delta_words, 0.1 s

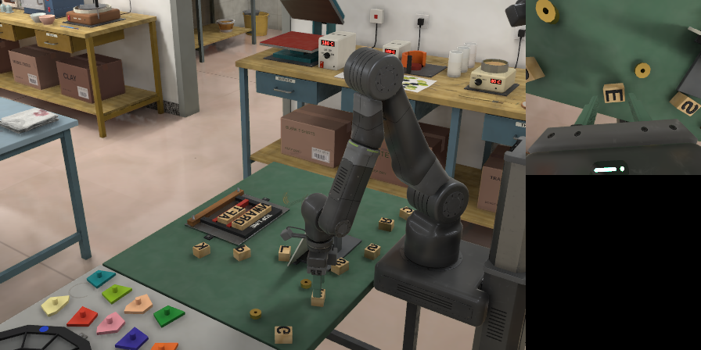R 125 971 1340, 0 100 0, 21 0 98, 54. Base. Camera 1024, -1 43 90, 100 2 0

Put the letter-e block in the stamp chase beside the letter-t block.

R down 4 B500500500
